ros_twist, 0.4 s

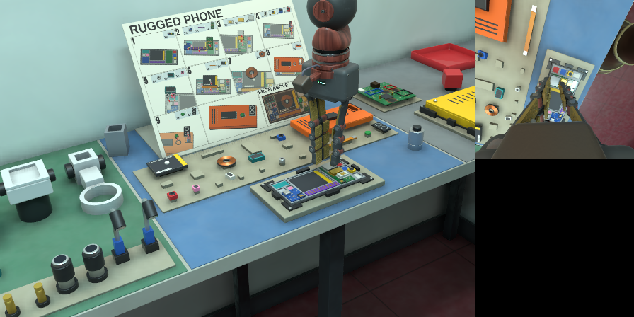R 404 322 52, 0 0 -100, -89 -46 0, 20. Camera -375 778 545, 83 -29 -48, -36 -93 -6

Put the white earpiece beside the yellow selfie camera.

twist: {linear: {x: 0.076, y: 0.161, z: 0.001}, angular: {x: 0.00, y: 0.00, z: 1.28}}
gripper: {position: 0.020}
